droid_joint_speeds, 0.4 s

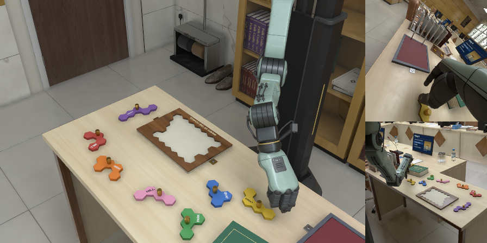R joints -36 27 78 19 -73 -32, 556 452 58, 0 0 -100, 38 93 0, 14, tips 19 33 149, 20 79 150, 8 53 90, -14 49 80. Torso joints 665. Camera 1252 882 940, -49 -62 -60, -78 63 -1

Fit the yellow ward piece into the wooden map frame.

[0.03, 0.00, 0.05, 0.01, -0.06, -0.01, 0.88, 0.000, 0.000, 0.000, 0.000, 0.000, 0.000, 0.000, 0.000, 0.000, 0.000, 0.000, 0.000, 0.000]
